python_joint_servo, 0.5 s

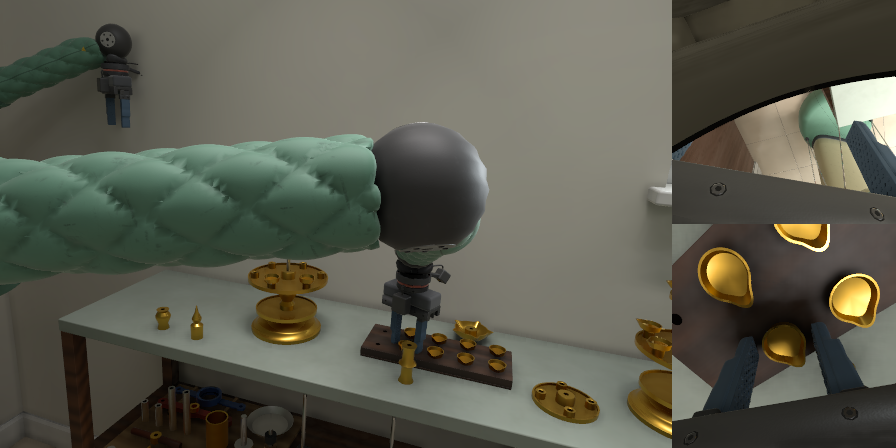R joints 104 44 -122 91 -80 67 36, 854 -313 39, 0 0 -100, 10 -100 0, 45. L joints 126 80 -95 115 -71 114 -142, 562 521 431, 0 0 -100, 0 -100 0, 110. Torso joints 608. Base. Camera 150 -852 500, 65 72 -24, 75 -66 6
right.servo_j([1.811, 0.770, -2.131, 1.581, -1.394, 1.176, 0.632])
right.gripper.move(0.045)
left.servo_j([2.191, 1.404, -1.662, 2.004, -1.246, 1.990, -2.477])
left.gripper.move(0.110)
torso.move(0.608)
base.move(0.000, 0.000, 0.000)

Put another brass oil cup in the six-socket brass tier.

right.servo_j([1.805, 0.768, -2.131, 1.578, -1.397, 1.172, 0.633])
right.gripper.move(0.005)
